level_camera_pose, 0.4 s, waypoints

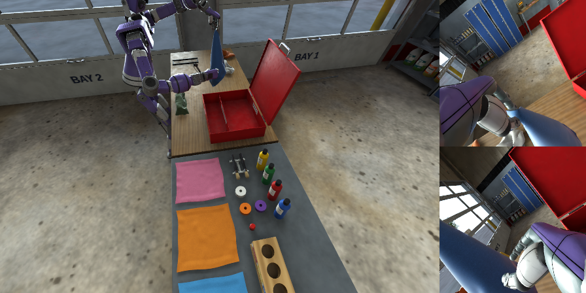R -59 668 1304, 3 24 97, 100 0 -3, 15, tips 15 26 124, 15 68 126, 6 43 74, -10 40 66. L -40 457 1445, 0 100 0, -98 0 -18, 0, tips 16 -42 123, 21 -52 124, 6 -45 63, -10 -43 56. Base. Camera 1734, -1 76 64, 100 2 0
R485667576503524597600500497015t500500500i500500500m500500500r500500500 L490614611500600500402500482000t500500500i500500500m500500500r500500500 B500500500

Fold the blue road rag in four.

Lt501486494i498515493r500501501
